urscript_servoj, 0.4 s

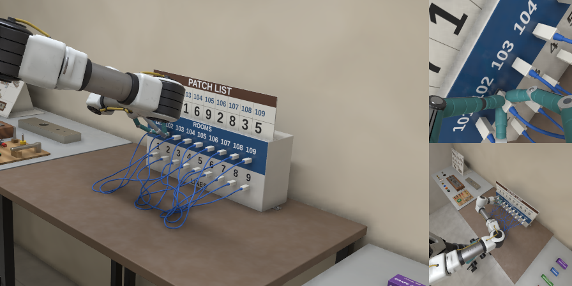R joints 72 16 -98 97 19 -79 -87, 714 63 160, 77 -1 -64, -64 -3 -77, 5, tips 0 0 195, 11 8 198, -10 7 198. Torso joints 452. Base. Camera -512 -1253 646, 72 64 -28, 68 -73 7
servoj([1.2597, 0.2863, -1.7131, 1.6940, 0.3388, -1.3774, -1.5251])
rq_move(248)
set_thumb([0.000, 0.000, 0.195])
set_index([0.011, 0.008, 0.198])
set_middle([-0.010, 0.007, 0.198])
set_torso([0.452])
set_base([0.000, 0.000, 0.0000])

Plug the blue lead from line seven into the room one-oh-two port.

servoj([1.2593, 0.2825, -1.7130, 1.6767, 0.3333, -1.3679, -1.5258])
rq_move(204)
set_thumb([0.000, 0.015, 0.187])
set_index([-0.024, -0.014, 0.179])
set_middle([0.025, -0.014, 0.179])
